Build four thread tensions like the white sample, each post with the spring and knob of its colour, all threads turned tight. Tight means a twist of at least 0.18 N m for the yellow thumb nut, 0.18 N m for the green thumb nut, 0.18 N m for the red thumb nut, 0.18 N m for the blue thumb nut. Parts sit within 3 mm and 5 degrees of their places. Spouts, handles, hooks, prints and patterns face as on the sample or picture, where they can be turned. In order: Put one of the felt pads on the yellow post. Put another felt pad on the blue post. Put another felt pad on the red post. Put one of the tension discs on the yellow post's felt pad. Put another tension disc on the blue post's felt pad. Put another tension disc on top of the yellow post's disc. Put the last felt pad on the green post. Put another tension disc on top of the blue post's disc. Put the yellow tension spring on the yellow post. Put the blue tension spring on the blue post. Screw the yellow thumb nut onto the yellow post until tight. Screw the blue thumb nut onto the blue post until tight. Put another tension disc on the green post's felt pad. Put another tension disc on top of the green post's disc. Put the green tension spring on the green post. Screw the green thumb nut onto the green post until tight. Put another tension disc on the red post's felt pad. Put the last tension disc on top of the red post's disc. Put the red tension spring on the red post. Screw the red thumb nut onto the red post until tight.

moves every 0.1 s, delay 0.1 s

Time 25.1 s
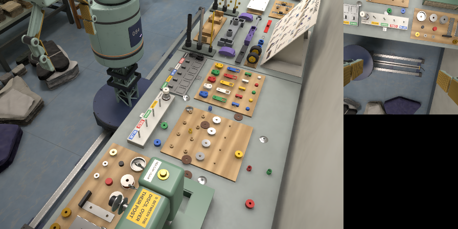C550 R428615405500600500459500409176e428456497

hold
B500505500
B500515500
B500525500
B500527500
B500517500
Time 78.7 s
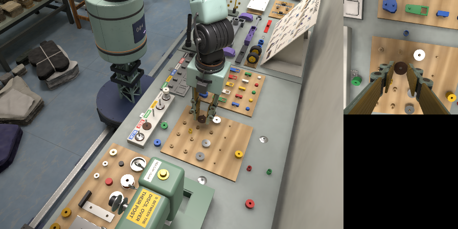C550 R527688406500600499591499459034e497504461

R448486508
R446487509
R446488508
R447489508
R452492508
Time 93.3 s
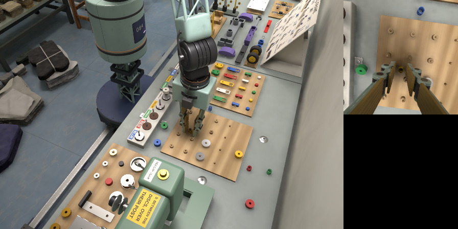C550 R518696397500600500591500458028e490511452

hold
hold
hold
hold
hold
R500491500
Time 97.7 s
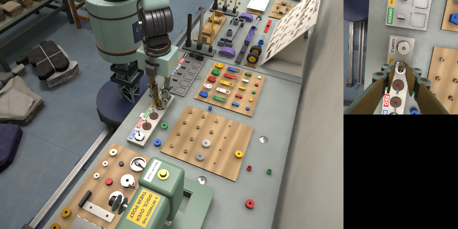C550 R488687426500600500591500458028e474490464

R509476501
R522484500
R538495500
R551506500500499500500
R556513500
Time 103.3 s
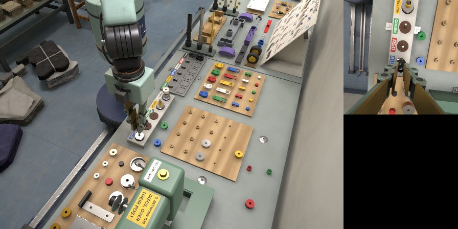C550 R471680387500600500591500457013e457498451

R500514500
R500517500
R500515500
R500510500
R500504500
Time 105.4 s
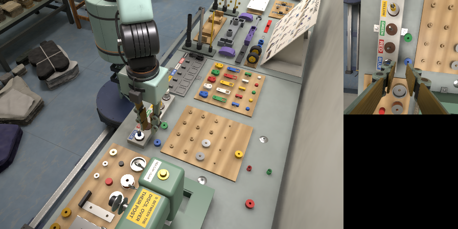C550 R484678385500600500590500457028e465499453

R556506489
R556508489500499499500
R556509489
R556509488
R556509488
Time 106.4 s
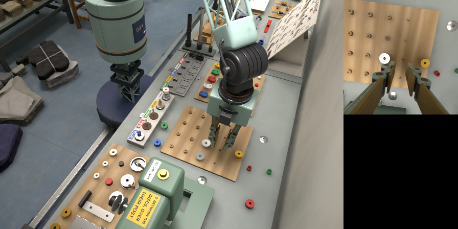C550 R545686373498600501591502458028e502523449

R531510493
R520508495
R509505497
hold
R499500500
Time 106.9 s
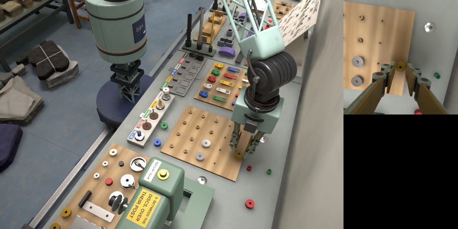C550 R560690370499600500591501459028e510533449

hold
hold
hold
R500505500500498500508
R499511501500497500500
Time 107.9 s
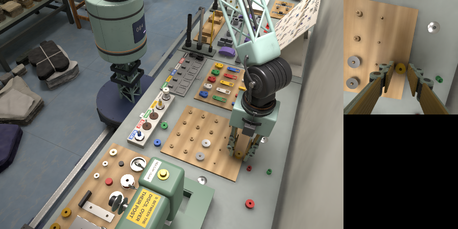C550 R560695371500600500592500462036e511535447

hold
hold
R500500500500500500484
hold
hold
hold
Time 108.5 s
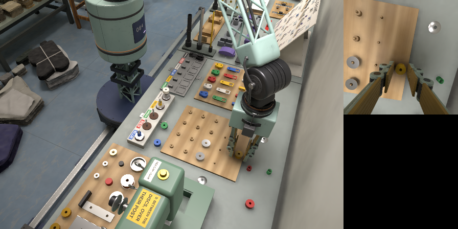C550 R560696371500600500592500462031e511535447

hold
hold
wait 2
R495494504500499500500
R488488510500498500500
R475485520500496499500
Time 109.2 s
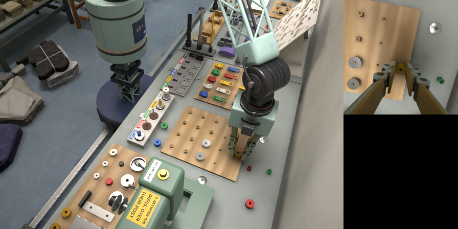C550 R558694372500600500593500463025e510534448

R464487528501494500500
R457487533501493500500
R456487535502492501500
R455488536502490502500
R455489536502490502500
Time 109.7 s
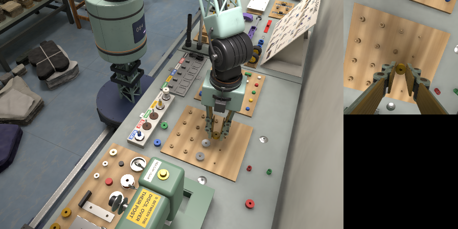C550 R535687390502600498597497477025e497510456

R454489536503490502500
R454489536503489502500
R455489536502489502500
R455489536502490502500
R454490536502491502500
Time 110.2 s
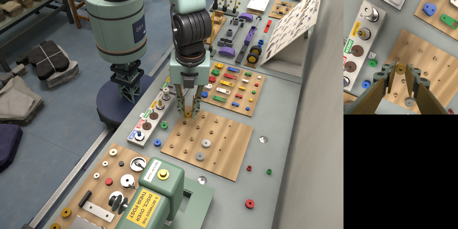C550 R510680409502600498600498496025e483494464

R455493535502491502500
R459495533502492502500
R465497529502494502500
R475502519502497502500
R485506512502498502500
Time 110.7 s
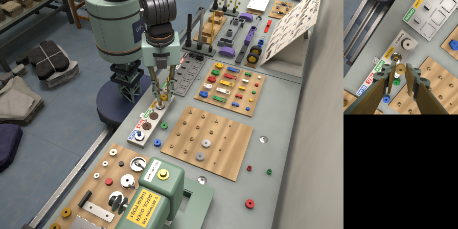C550 R490678425502600498600498508025e472485469

R494506505
hold
hold
hold
R500501499
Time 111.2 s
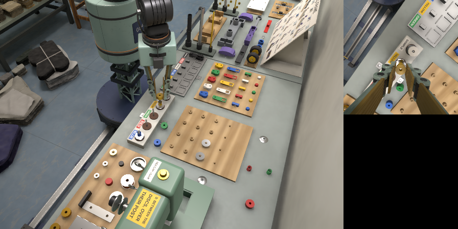C550 R488680426500600500600500509025e472486468

R499503499
R499504500
R500504500
R500506500
R500508500
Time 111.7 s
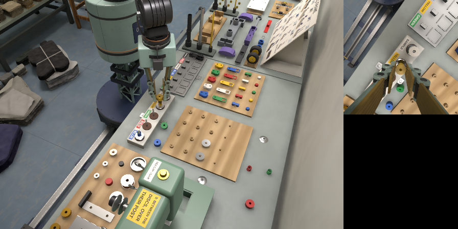C550 R488681426500600500600500509025e472487467

hold
R500501500
hold
hold
R500500500500517500500
R500500500500534500500
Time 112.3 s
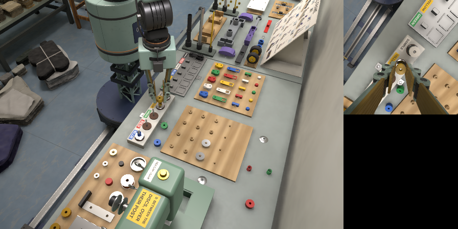C550 R488683426500600500600500509025e473488466

R500500500500540500500
R500500500500539500500
R500500500500539500500
R500500500500540500500
R500500500500540500500
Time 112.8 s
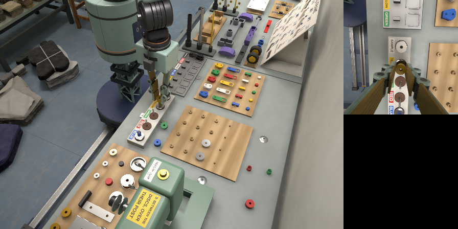C550 R488683426500600500582500443025e473488466

R500500500500540500500
R500500500500539500500
R500500500500540499500
R500500500500540499500
R499500500500540500500
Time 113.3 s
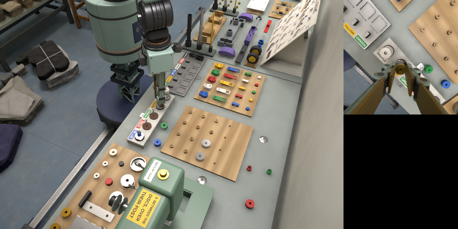C550 R488683426500600500520500402025e473488465

R500500500500539501500
R500500500500539501500
R500500500500540500500
R500500500500540499500
R500500500500540499500
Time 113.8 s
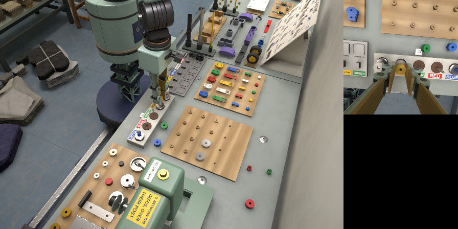C550 R488683426500600500447500415025e473488466

R500500500500540500500
R500500500501539500500
R500500500501539500500
R500500500500540500500
R500500500499540500500
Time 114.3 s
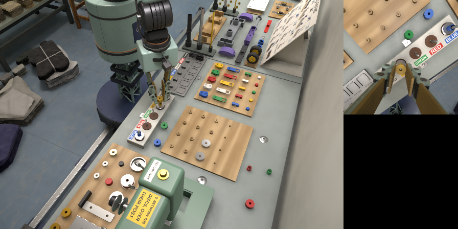C550 R488683426500600501403500474025e472489465

R500500501500540500500
R500500501501540499500
R500500501500540500500
R500500501500540500500
R500500501500540500500
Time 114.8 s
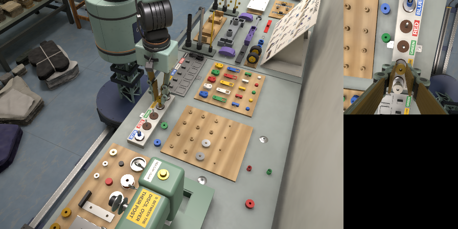C550 R488683426499600499416500554024e473488466

R500500500501540499500
R500500500501540499500
R500500500500540499500
R501500500500540500500
R501500500500540501500
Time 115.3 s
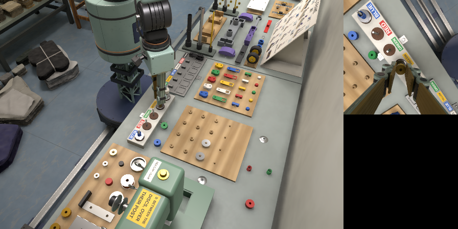C550 R488683426501600500470500595024e472489465

R501500500500539500500
R501500500500539499500
R500500500500540499500
R500500500500540500500
R500500500500539500500
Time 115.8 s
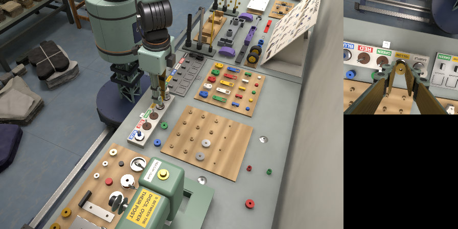C550 R488683426500600500544500590024e472489465

R501500500500533500500
R501500500500518500500
hold
hold
R500500500500482500510
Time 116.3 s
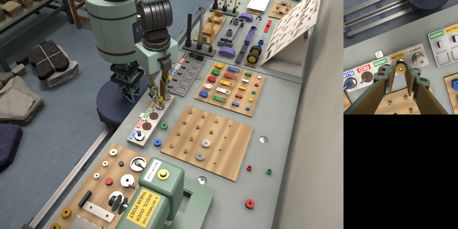C550 R488683426500600500580500561024e473489465

R500500500500466500508
R500500500500460500500
R500500500500460500500
R500500500500460500500
R500500500500460500500
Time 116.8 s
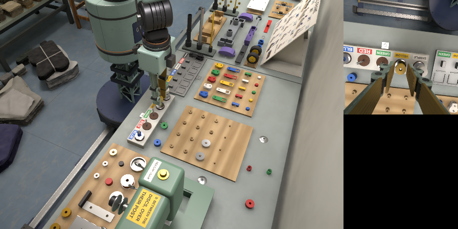C550 R488683426500600500529500596032e473489465

R500500500500460500500
R500500500500461500500
R500500500500461500500
R500500500500460500500
R500500500500460500500
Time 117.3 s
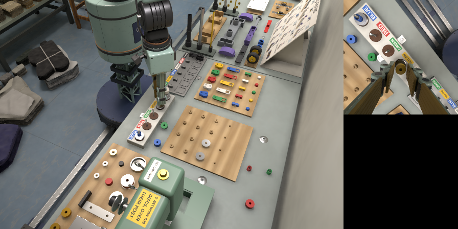C550 R488683426500600500455500589032e473489465

R500500500500460500500
R500500500500460500500
R500500500500460500500
R500500500500460500500
R500500500500461500500
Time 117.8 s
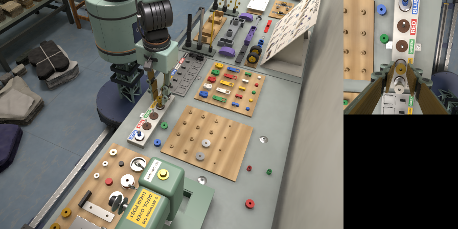C550 R488683426500600500409500540032e473489465

R500500500500461500500
R500500500500460500500
R500500500500460500500
R500500500500460500500
R500500500500460500500
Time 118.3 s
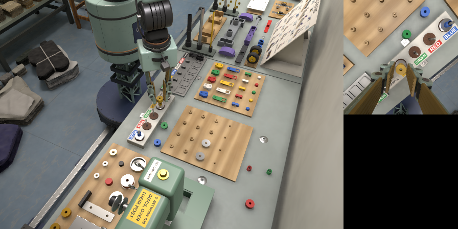C550 R488683426500600500408500460032e473489465

R500500500500460500500
R500500500500460500500
R500500500500460500500
R500500500500461500500
R500500500500461500500
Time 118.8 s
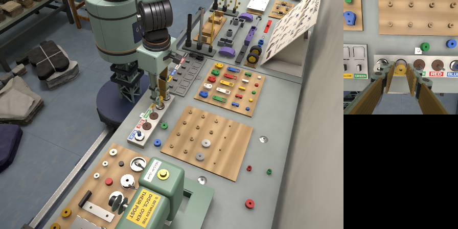C550 R488683426500600500455500411032e473489465

R500500500500460500500
R500500500499460500500
R500500500499460500500
R500500500500461500500
R500500500500461500500
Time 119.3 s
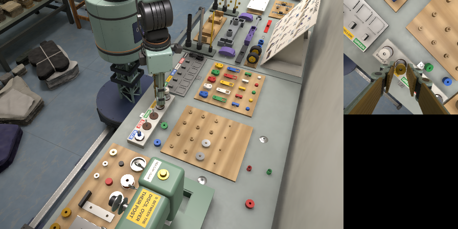C550 R488683426500600500529500404032e473488465

R500500500500460500500
R500499500500460500500
R500500500500461500500
R499500500500460500500
R500500500500460500500
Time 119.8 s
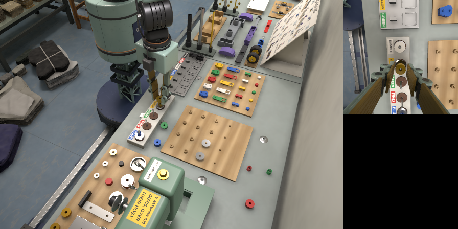C550 R488683426500600500590500457032e473488465

R500500500500461500500
R500500500500467500500
R500500500500482500500
R500500500
hold
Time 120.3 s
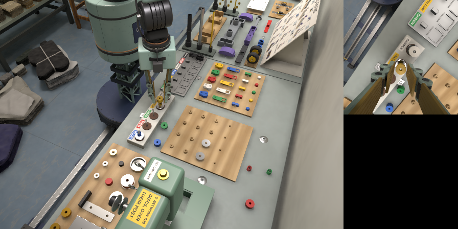C550 R488683426500600500600500509032e473488465

hold
R500500500500517500488
R500500500500534500500
R500500500500540500500
R500500500500540500500
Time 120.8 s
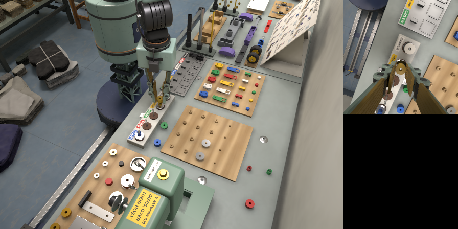C550 R488683426500600500597500477025e473488465

R500500500500540500500
R500500500500540500500
R500500500500540500500
R500500500500540500500
R500500500500540500500
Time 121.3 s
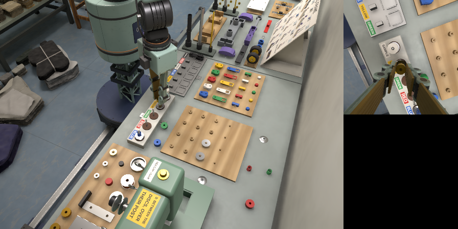C550 R488683426500600500555500416025e473488465

R500500500500540500500
R500500500500540500500
R500500500500539500500
R500500500500540500500
R500500500500540499500
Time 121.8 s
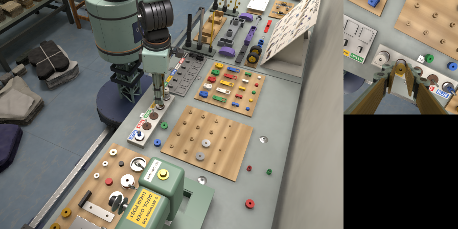C550 R488683426500600500482500402025e473489465

R500500500500540500500
R500500500500540500500
R500500500500540500500
R500500500500540499500
R500500500500540500500
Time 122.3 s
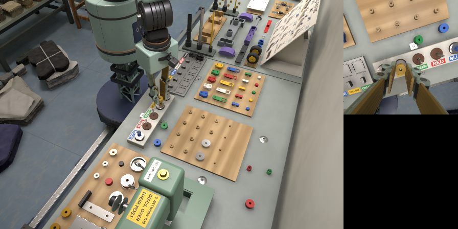C550 R488683426500600499415500448025e473488465

R500500500501539500500
R500500500500540500500
R500500500500540500500
R500500500500540500500
R500500500500540499500
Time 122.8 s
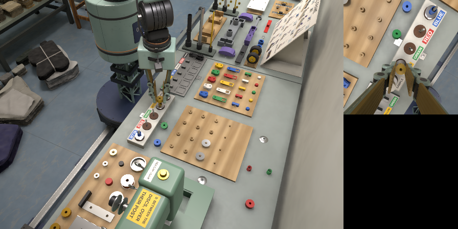C550 R488683426500600500401500513025e473489465

R500500500500540500500
R500500500500539500500
R500500500500540500500
R500500500500540500500
R500500500500540500500
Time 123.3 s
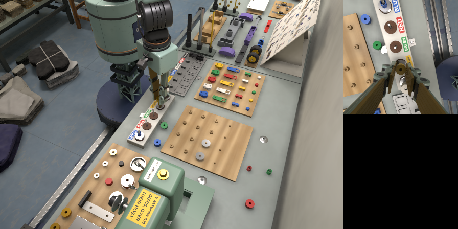C550 R488683426500600500437500578025e473489465

R500500500500540500500
R500500500500540499500
R500500500500540500500
R500500500500540500500
R500500500500539500500
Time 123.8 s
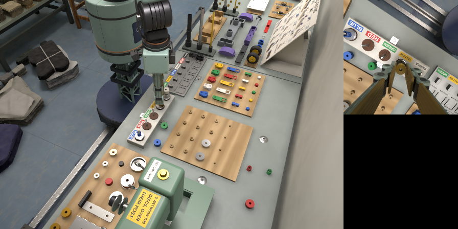C550 R488683426500600500516500599025e473489465

R500500500500539500500
R500500500500540500500
R500500500500540500500
R500500500500534499500
R500500500500518500500
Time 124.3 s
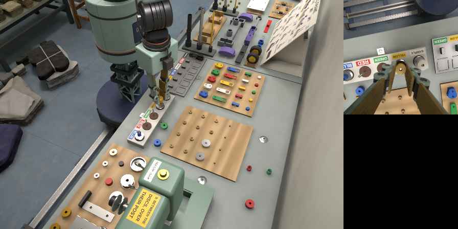C550 R488684426500600500573500568024e473489465

hold
hold
R500500500499483500510
R500500500500467500508
R500500500500460500500
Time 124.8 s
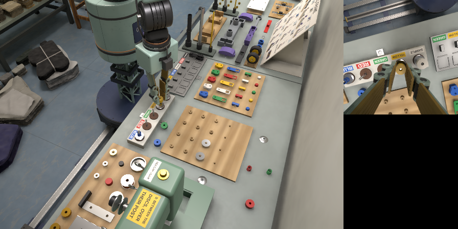C550 R488684426500600500568500573024e473489465

R500500500500460500500
R500500500500460500500
R500500500500460500500
R500500500500460500500
R500500500500460500500
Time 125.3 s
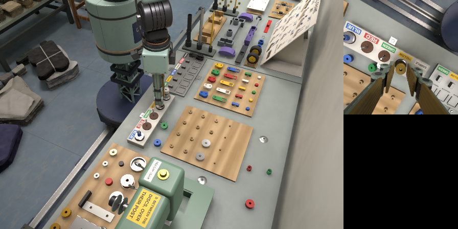C550 R488684426500600500499500600033e473489465

R500501500500460500500
R500500500500460500500
R500500500500461500500
R500500500500461500500
R500500500500460500500
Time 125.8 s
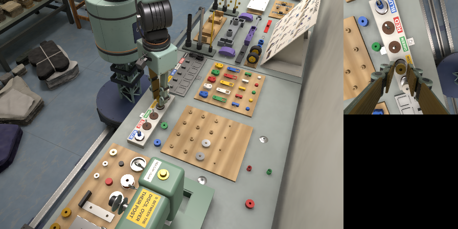C550 R488684426500600500430500572033e473489465

R500500500500460500500
R500500500500460500500
R500500500500460500500
R500500500500460500500
R500500500499461500500
